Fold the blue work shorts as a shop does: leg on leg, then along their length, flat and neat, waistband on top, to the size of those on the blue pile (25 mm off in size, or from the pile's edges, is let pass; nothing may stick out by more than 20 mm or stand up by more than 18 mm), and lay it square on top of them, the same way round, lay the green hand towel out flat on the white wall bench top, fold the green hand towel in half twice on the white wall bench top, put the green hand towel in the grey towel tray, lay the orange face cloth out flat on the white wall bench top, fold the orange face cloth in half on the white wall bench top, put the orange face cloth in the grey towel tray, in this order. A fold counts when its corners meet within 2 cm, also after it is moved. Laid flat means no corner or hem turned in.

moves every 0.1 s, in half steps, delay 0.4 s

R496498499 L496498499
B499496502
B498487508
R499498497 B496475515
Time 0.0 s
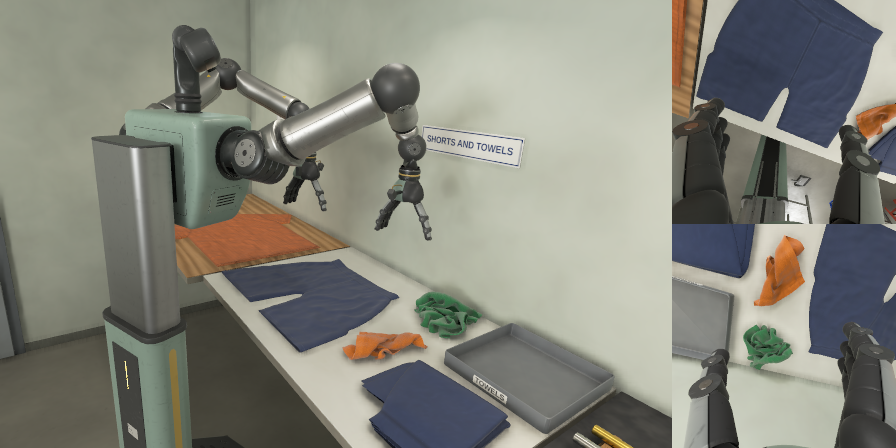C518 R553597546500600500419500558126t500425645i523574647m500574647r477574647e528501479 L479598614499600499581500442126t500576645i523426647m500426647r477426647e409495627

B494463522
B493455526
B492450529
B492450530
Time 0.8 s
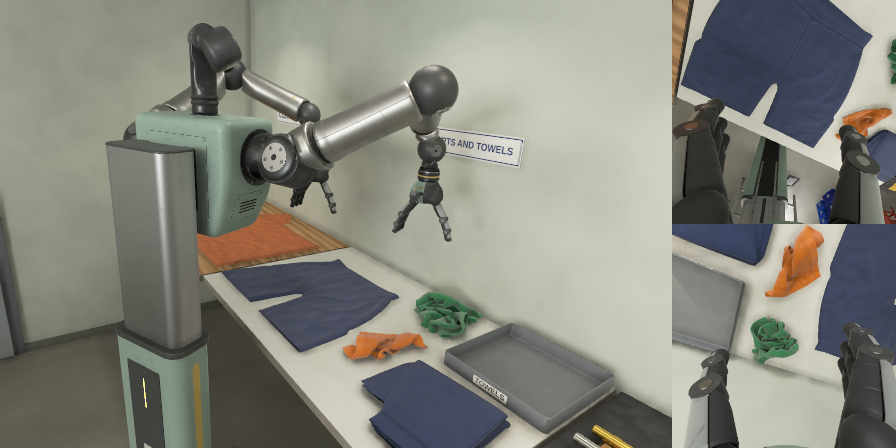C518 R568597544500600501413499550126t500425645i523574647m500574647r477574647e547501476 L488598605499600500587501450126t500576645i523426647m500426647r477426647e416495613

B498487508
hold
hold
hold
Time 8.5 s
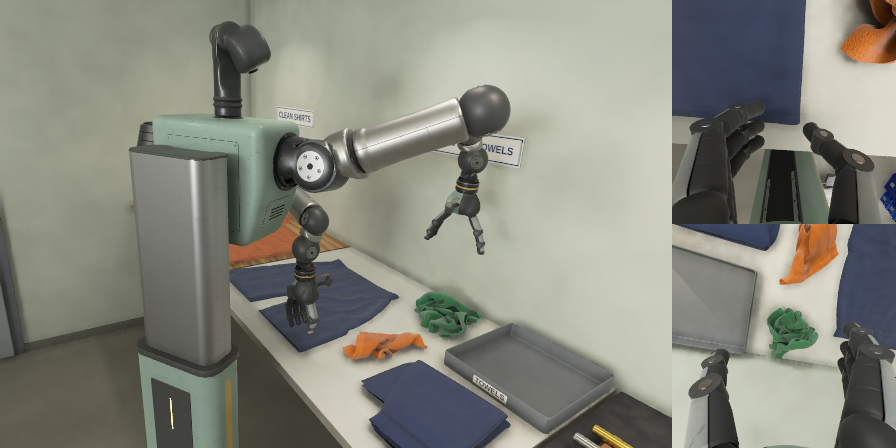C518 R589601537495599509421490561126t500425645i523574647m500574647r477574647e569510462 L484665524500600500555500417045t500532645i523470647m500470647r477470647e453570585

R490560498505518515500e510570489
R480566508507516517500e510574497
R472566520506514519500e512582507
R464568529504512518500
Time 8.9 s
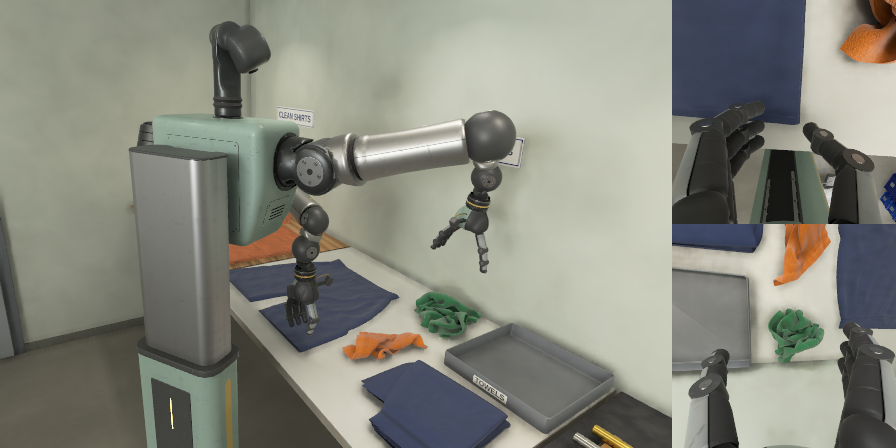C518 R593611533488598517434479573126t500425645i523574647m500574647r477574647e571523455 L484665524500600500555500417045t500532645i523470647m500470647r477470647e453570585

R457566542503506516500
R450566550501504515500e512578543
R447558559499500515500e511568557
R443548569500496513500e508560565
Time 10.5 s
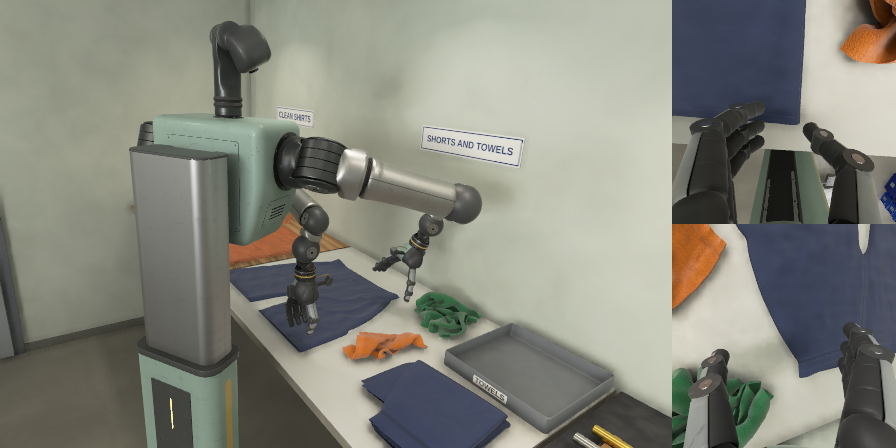C518 R554652579459591511448467579126t500425645i523574647m500574647r477574647e575564502 L484665524500600500555500417045t500532645i523470647m500470647r477470647e453570585

R503478544495502479500e472454564
R509476539495502479500e470456559
R515472535497502478500e473460550
R518472532499502478500e475458544
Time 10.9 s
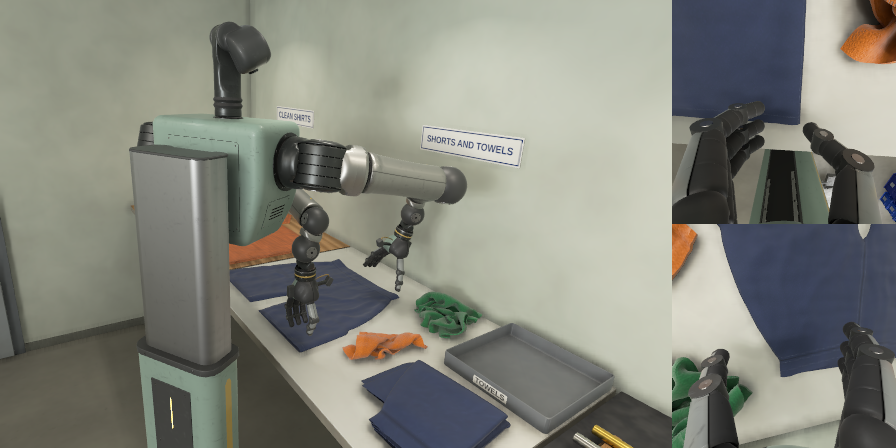C518 R549652592469595504445479581126t500425645i523574647m500574647r477574647e571556521 L484665524500600500555500417045t500532645i523470647m500470647r477470647e453570585

R518472528500502483500e476464536
R516472525499502485500e475472534
R515478518499502485500e480478527
R512480513500502487500e482480521
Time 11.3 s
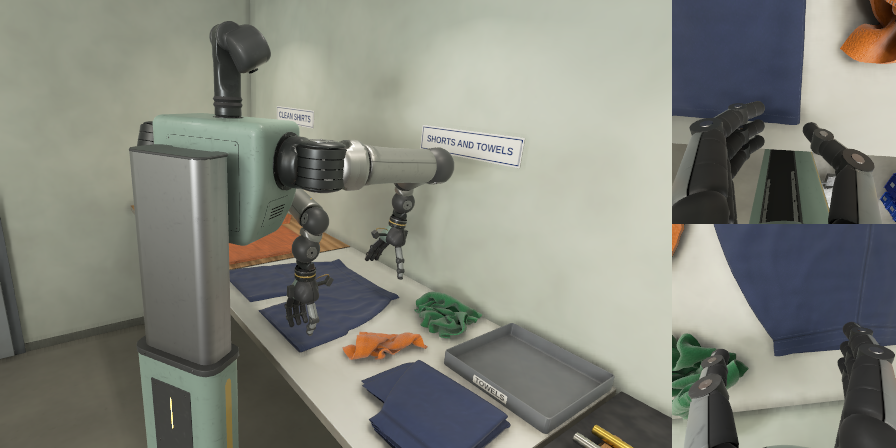C518 R551647601484599500444491582126t500425645i523574647m500574647r477574647e566547533 L484665524500600500555500417045t500532645i523470647m500470647r477470647e453570585

R505484508501502492500e489486513
R502490505
hold
hold
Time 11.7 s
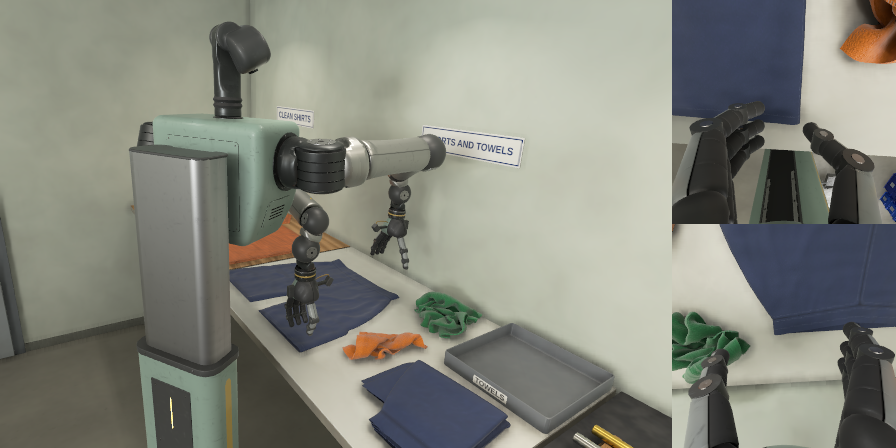C518 R556642607496600500444498583126t500425645i523574647m500574647r477574647e561539539 L484665524500600500555500417045t500532645i523470647m500470647r477470647e453570585

hold
hold
hold
R497496497
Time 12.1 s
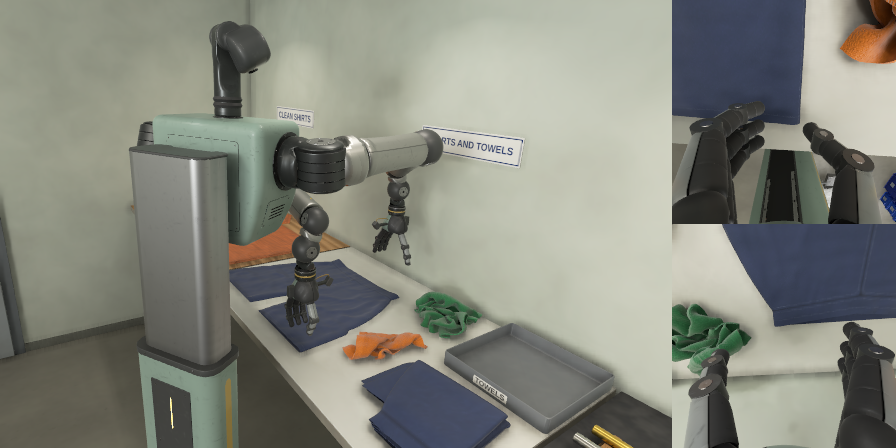C518 R557640608500600500445500584126t500425645i523574647m500574647r477574647e560537541 L484665524500600500555500417045t500532645i523470647m500470647r477470647e453570585

R495494496
hold
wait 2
R496500499t500503500i500497500m500497500r500497500
R496502499t500506500i500494500m500494500r500494500
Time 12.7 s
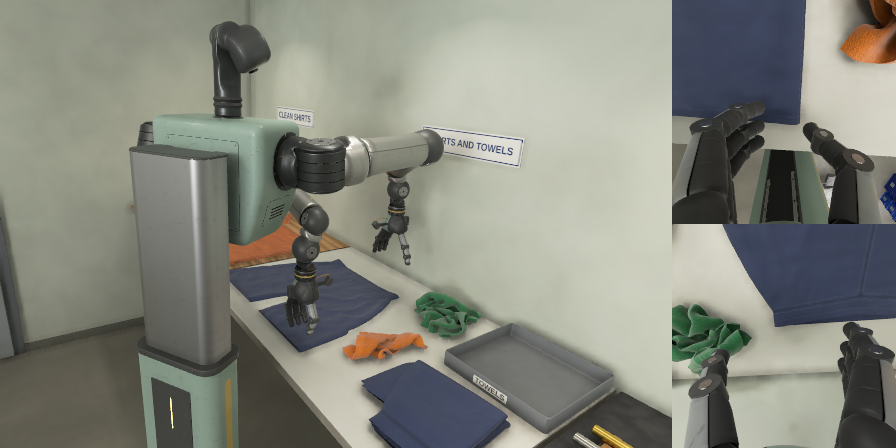C518 R557640608500600500445500584126t500425645i523574647m500574647r477574647e560537540 L484665524500600500555500417045t500532645i523470647m500470647r477470647e453570585

R496506499t500509500i500491500m500491500r500491500 L496500499
R497508497t500510500i500490500m500490500r500490500 L498502499
R499512497t500510500i500489500m500489500r500489500 L498504499
R498516499t500508500i500489500m500489500r500489500 L498504499
R496520499t500506499i500489499m500489499r500489499 L497506501
R496522499t500506499i500489499m500489499r500489499 L496506501
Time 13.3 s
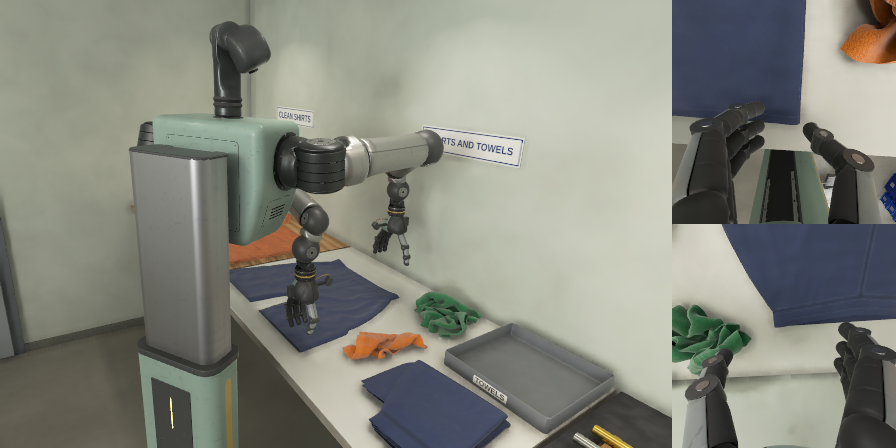C518 R557641608500600500445500584119t500430645i523567647m500567647r477567647e560538541 L484665524500600500555500417045t500532645i523470647m500470647r477470647e453570585

R498524499t500506500i500489500m500489500r500489500 L496506499
R498524499t500508499i500489500m500489500r500489500 L498506499
R499526497t500509499i500489500m500489500r500489500 L498506499
R499526497t500510500i500488500m500488500r500488500 L497508501
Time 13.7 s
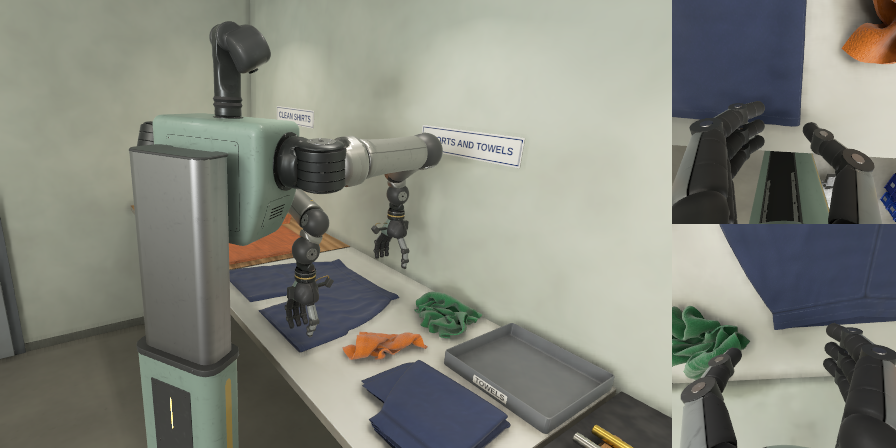C518 R557645608500600500445500584096t500440646i523554647m500554647r477554647e560540541 L484666524500600500555500417045t500532645i523470647m500470647r477470647e453571585

R496526499t500510500i500490500m500490500r500490500 L497508501
R496526499t500510500i500495500m500495500r500495500 L498506499
R496526499501500498500t500510500i500496500m500496500r500496500 L496506499
R496526499t500510500 L496506499501502498500
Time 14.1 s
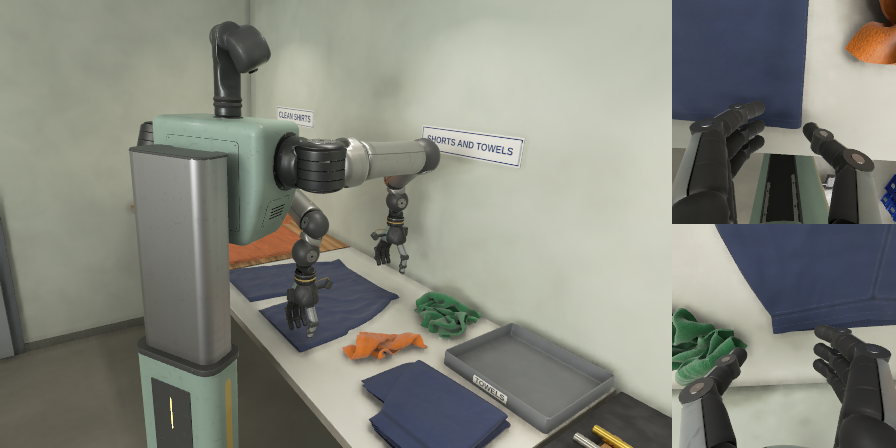C518 R557651608500600500445500584075t500448645i523541646m500541646r477541646e559544542 L484668524500600500555500417045t500532645i523470647m500470647r477470647e453571585

R498526499t500502500i500499500m500499500r500499500 L497506501
R498524499t500509499i500494499m500494499r500494499 L497508501500500500500
R496526499t500502500i500499500m500499500r500499500 L498508499
R498526499t500505500 L498506499
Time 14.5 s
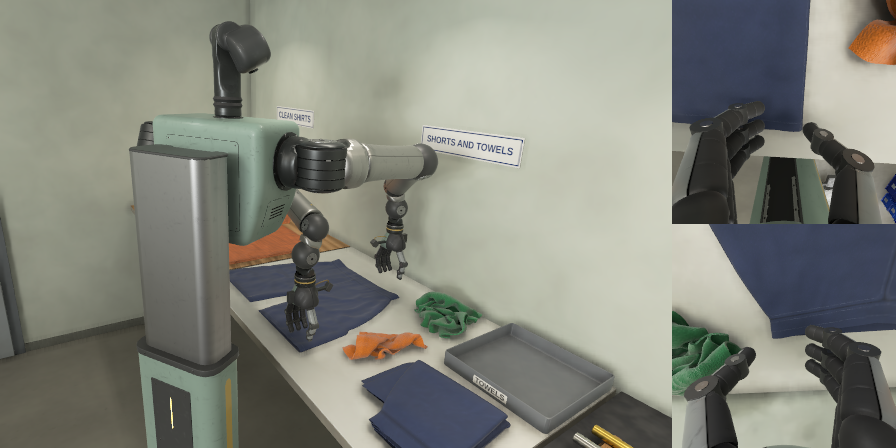C518 R557657608500600500445500584056t500459645i523532646m500532646r477532646e558548543 L484669525500600500555500417045t500532645i523470647m500470647r477470647e453572585

R498524499t500507499i500498500m500498500r500498500e487514512 L496506499
R496524499t500502500i500501500m500501500r500501500 L496508501
R496524499 L497506501
R496524499i500502500m500502500r500502500 L498506499
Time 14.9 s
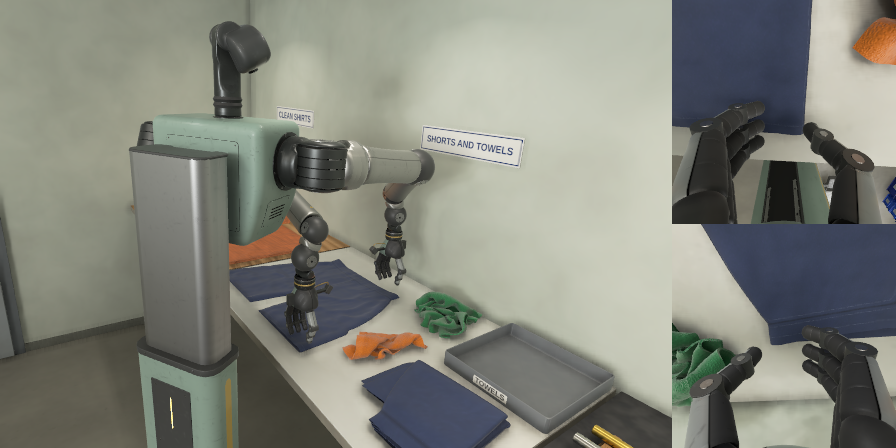C518 R557663608500600500445500584045t500466645i523528646m500528646r477528646e557552544 L484671525500600500555500416045t500532645i523470647m500470647r477470647e452573584

R498520499 L498506499e493512502
R498516499 L498504499e490518503
R499512497 L498502499e493512502
R497510497 L498502499
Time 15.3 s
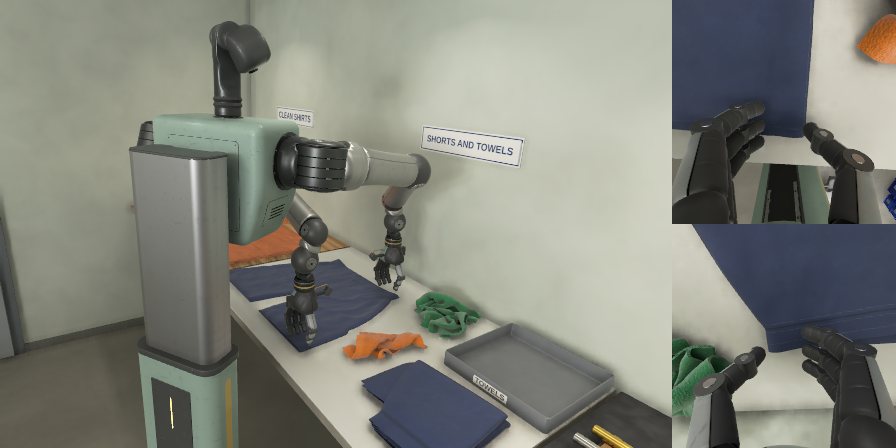C518 R557669608500600500445500584042t500469644i523529646m500529646r477529646e555555546 L484673525500600500555500416045t500532645i523470647m500470647r477470647e452574584

R496506499
R496504499
L496500499
hold
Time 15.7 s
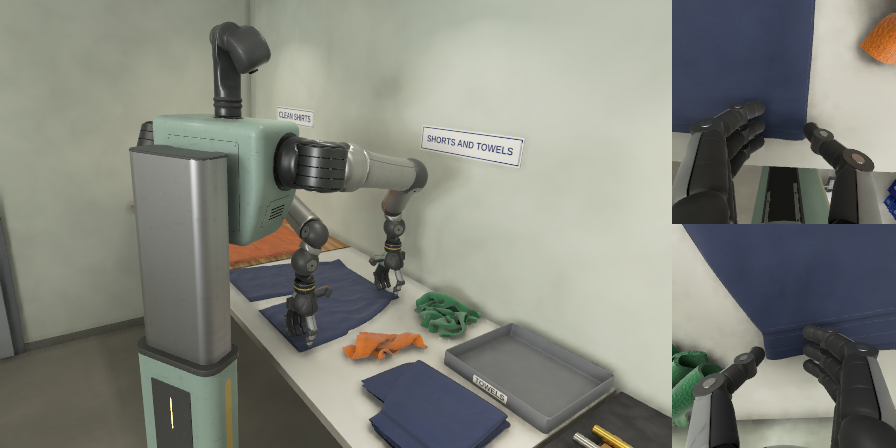C518 R557674608500600500445500584044t500468645i523530646m500530646r477530646e553558547 L484674525500600500555500416045t500532645i523470647m500470647r477470647e451577584

hold
hold
hold
R499500497 L498502499
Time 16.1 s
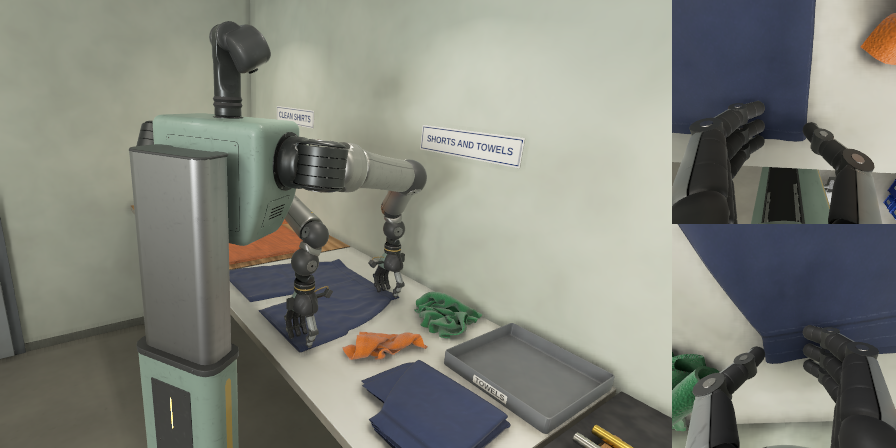C518 R557675608500600500445500584044t500468645i523530646m500530646r477530646e553559547 L484675525500600500555500416045t500532645i523470647m500470647r477470647e451577584

R499504497 L498504499
R496504499 L498504499
R496504499 L498502499
R496504499 L498502499
R496504499 L498504499
R497504497 L496504499
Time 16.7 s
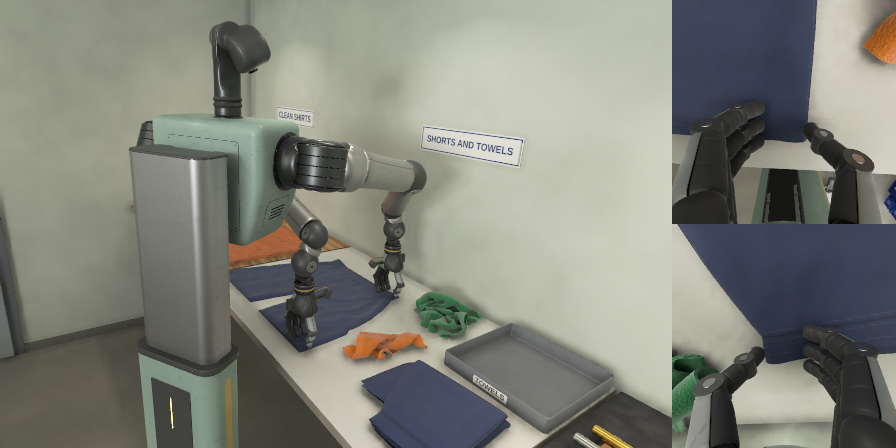C518 R557676608500600500445500584044t500468645i523530646m500530646r477530646e552560547 L484676525500600500555500416045t500532645i523470647m500470647r477470647e451577584

R499504497 L496504499
R499502497 L498504499
R498502499 L498504499
R498504499 L498504499
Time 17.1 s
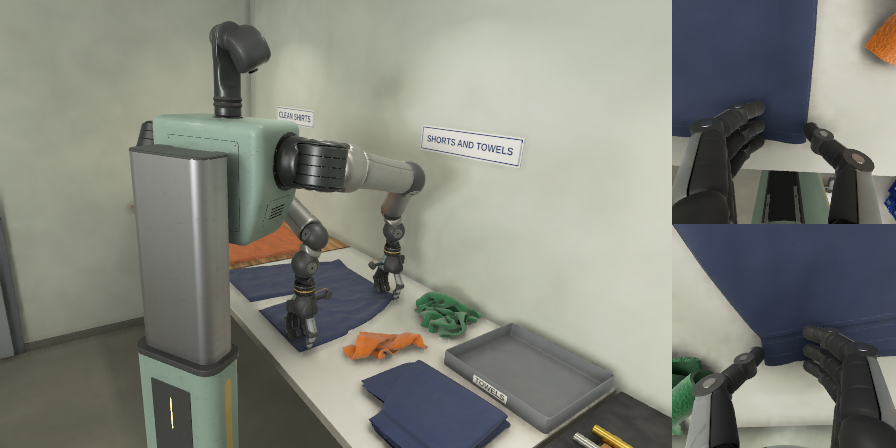C518 R557677608500600500445500584044t500468645i523530646m500530646r477530646e552560548 L484676525500600500555500416045t500532645i523470647m500470647r477470647e451578584

R496504499 L498504499
R499504497 L498504499
R499504497i500501501m500501501r500501501
hold
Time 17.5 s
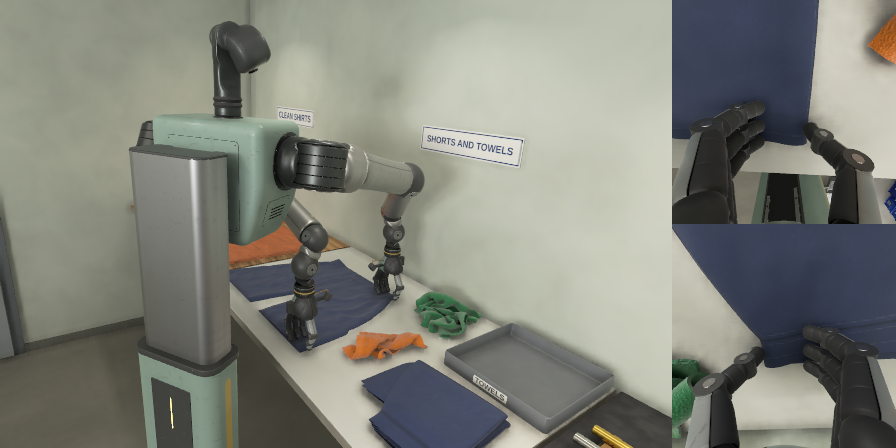C518 R557678608500600500445500584044t500468645i523530646m500530646r477530646e551561548 L484678525500600500555500416045t500532645i523470647m500470647r477469647e451578583

hold
R499504497500500500500i500502501m500502501r500502501 L498504499500500500500
R499504496504500501500 L498504499504500501500
R499506496505500504500 L498506499506500502500
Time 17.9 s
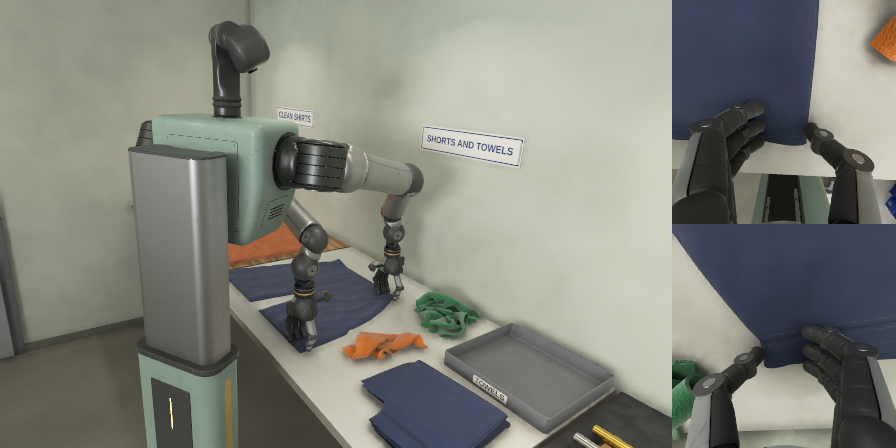C518 R557678608500600501445500584044t500468645i523530646m500530646r477530646e551562548 L484678525500600500555500416045t500532645i523469647m500469647r477469646e451578583

R499506496505500504500 L499506497505500504500
R497504497504500501500t500501500i500499500m500500501r500499500 L498504499505500504500t500499500i500501500m500501500
R497498501500500500500t500504499i500497499m500497499r500497499 L497500501500500500500t500496500i500503500m500502500r500502500
Rt500507499i500495499m500496499r500495499 Lt500493498i500504499m500504499r500504499
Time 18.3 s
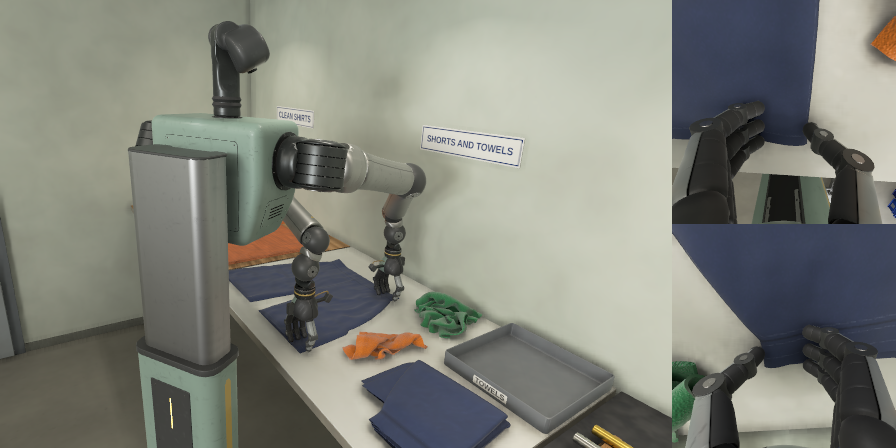C518 R557678608499600503445497584044t500468645i523530647m500530647r477530647e553561546 L484678525499600502554503416045t500532645i523469647m500469647r477469646e452578582

Rt500508498i500495499m500495499r500495499 L498500499t500491498i500505499m500505499r500505499
Rt500507499r500495500 Lt500492498i500505499m500505499r500505499
Rt500506499i500496500m500496500 Lt500494499m500504500r500504500
Rm500496500r500497500 Li500503500m500503500
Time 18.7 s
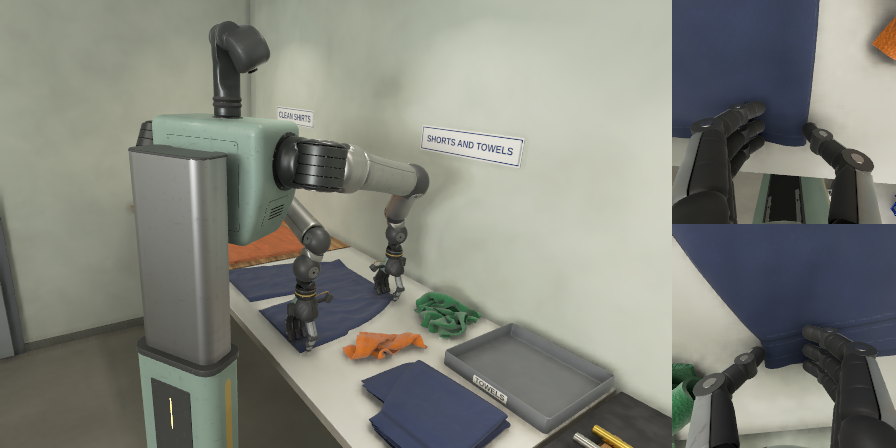C518 R557678608497600504445495584040t500471644i523528646m500529646r477528646e554561545 L484678525498600503555504416040t500529644i523471647m500471646r477471646e453578581

Rt500502500i500497500r500497500 Lt500498500m500503500r500503500
Rt500500501r500498500 Lt500501501m500501500r500501500
Rt500499501 Le489518502
Rt500498501 Lt500502501e478536501
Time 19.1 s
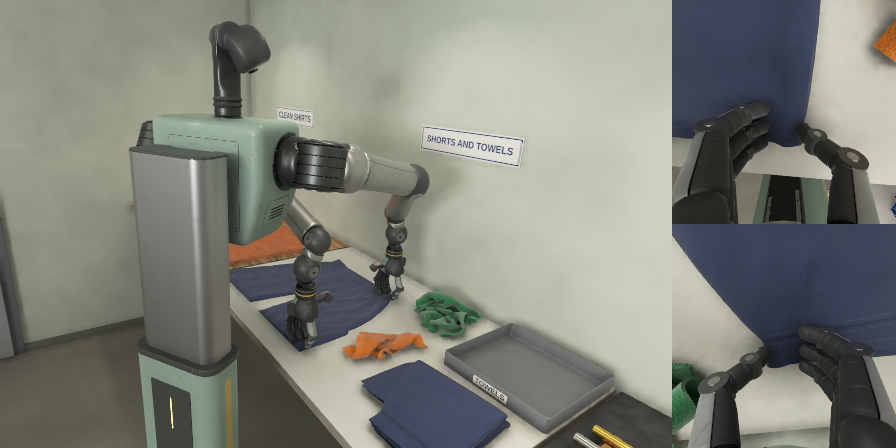C518 R557678608497600504445495584031t500477643i523525646m500525646r477524646e554561545 L484678525498600504555504416029t500522643i523475646m500475646r477475646e453578581

Lt500502501e473544499
Li500500501r500500501e475540497
Lt500502501
Rt500499500
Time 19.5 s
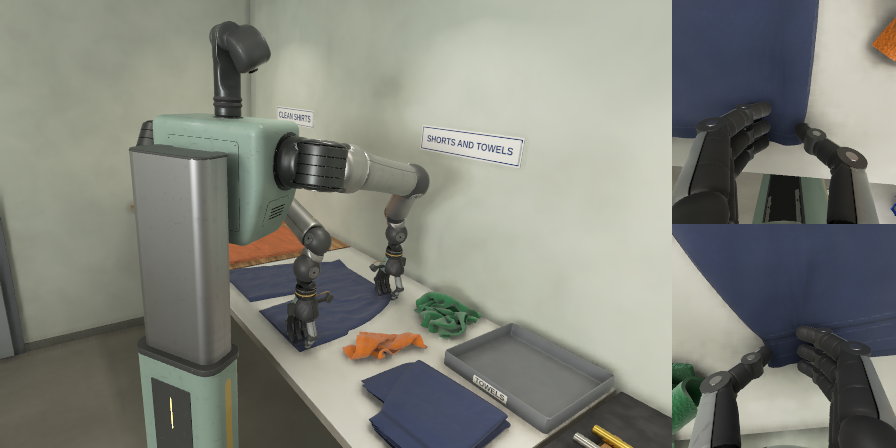C518 R557678608497600504445495584028t500477644i523523646m500523646r477523646e554561545 L484678525498600503554504416028t500522644i523477646m500476646r477476646e450582581

hold
hold
Rt500499501i500500501m500500501 Lm500500501r500501500
hold
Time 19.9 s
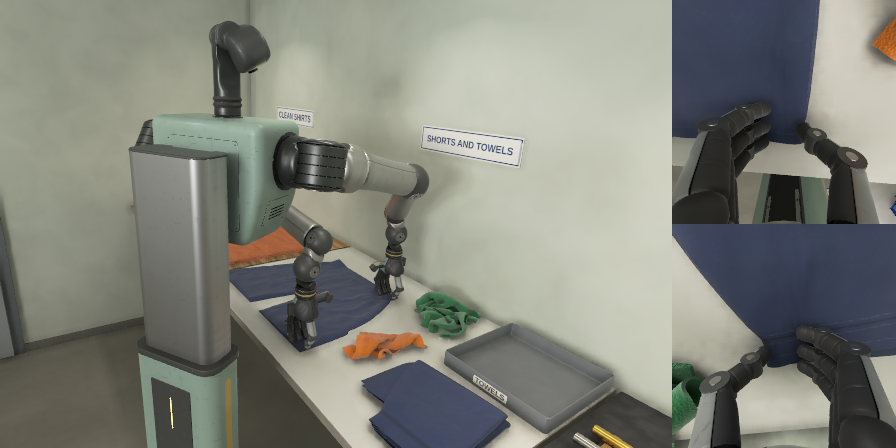C518 R557678608497600504445495584029t500476644i523523646m500523646r477523646e554561545 L484678525498600503555504416029t500523644i523477647m500476646r477476647e447587580

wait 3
R498496499 L498496499
R496494499r500501500 L496494501e504488506
R495494502t500496500i500504500m500504500r500504500 L494496504t500505500i500496500m500496500r500497500e507482509
R494494506t500499500i500502500m500501500r500502500 L494496506t500503500i500499500m500499500r500499500e505482510
R491496507t500495500i500505500m500504500r500505500 L494496506t500506500i500496500m500496500r500496500e503482510
R491496507t500493500i500507500m500507500r500507500 L494498506t500507500i500494500m500494500r500494500e503482510
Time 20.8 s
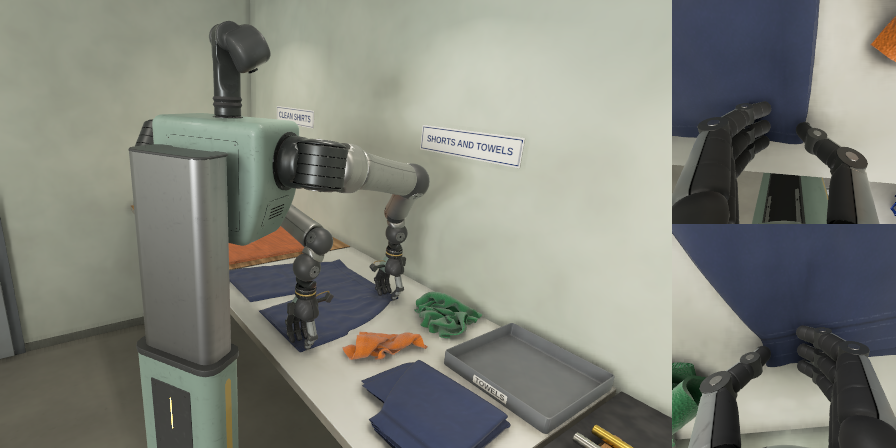C518 R557678608497600504445495584030t500475645i523523647m500523647r477523646e554561545 L484678525498600503555504416030t500524645i523477647m500476647r477476647e448587580

Rt500492500i500507500m500508500r500508500 L494500504t500508500i500493500m500493500r500493500e502490507
R496498499 Le501496504
R499500497 L498502499r500497500
R499502497r500501500 L499504497e506490500
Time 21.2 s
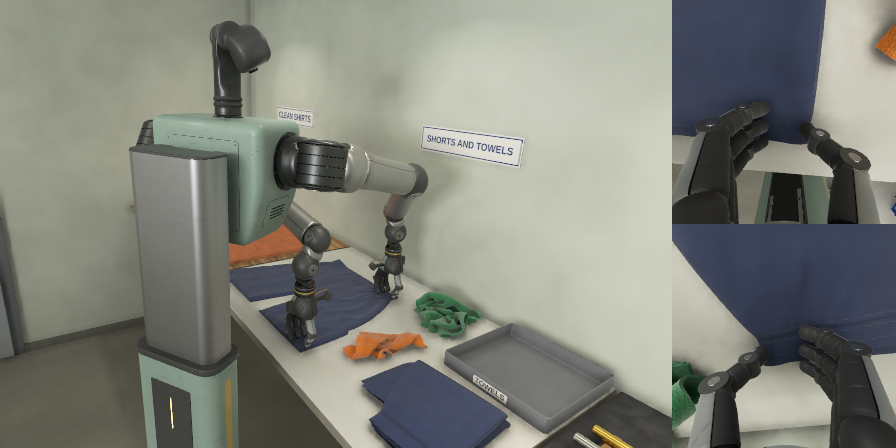C518 R556678610497600504445495584039t500471645i523528647m500527647r477528646e553561546 L483677527498600503555504416039t500529645i523473647m500472647r477472647e449582582

R496502499 Le506488500
R496500499 L496500499
hold
hold
